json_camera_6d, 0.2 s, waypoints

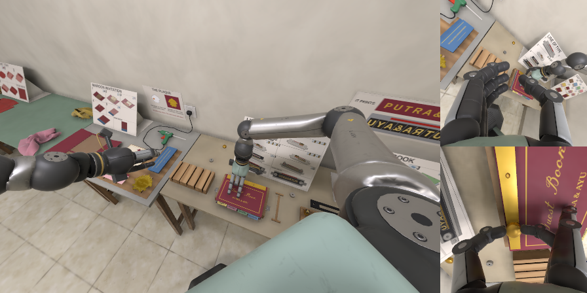R 96 168 788, 0 71 71, -37 66 -65, 21, tips 0 -21 128, 23 88 141, 0 18 130, -23 87 141. L -228 32 515, 43 -7 90, 84 -34 -43, 16, tips 0 18 144, 23 -16 147, 0 -16 147, -23 -16 146. Base. Head -26 46. Camera 757, 0 -69 -72
{"right": {"position": [0.096, 0.168, 0.788], "rotation": [0.928, 0.264, -0.263, -0.373, 0.657, -0.655], "gripper": 0.021, "thumb": [0.000, -0.021, 0.128], "index": [0.023, 0.088, 0.141], "middle": [0.000, 0.018, 0.130], "ring": [-0.023, 0.087, 0.141]}, "left": {"position": [-0.228, 0.032, 0.515], "rotation": [-0.336, -0.938, 0.088, 0.836, -0.340, -0.430], "gripper": 0.016, "thumb": [0.000, 0.018, 0.144], "index": [0.023, -0.016, 0.147], "middle": [0.000, -0.016, 0.147], "ring": [-0.023, -0.016, 0.146]}, "base": [0.000, 0.000, 0.000], "head": [-0.453, 0.807]}

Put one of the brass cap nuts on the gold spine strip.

{"right": {"position": [0.097, 0.168, 0.788], "rotation": [0.922, 0.277, -0.271, -0.387, 0.655, -0.649], "gripper": 0.023, "thumb": [0.000, -0.022, 0.128], "index": [0.023, 0.089, 0.141], "middle": [0.000, 0.019, 0.130], "ring": [-0.023, 0.088, 0.141]}, "left": {"position": [-0.227, 0.032, 0.515], "rotation": [-0.345, -0.934, 0.092, 0.832, -0.349, -0.431], "gripper": 0.017, "thumb": [0.000, 0.019, 0.144], "index": [0.023, -0.016, 0.146], "middle": [0.000, -0.017, 0.146], "ring": [-0.023, -0.016, 0.146]}, "base": [0.000, 0.001, 0.001], "head": [-0.452, 0.808]}
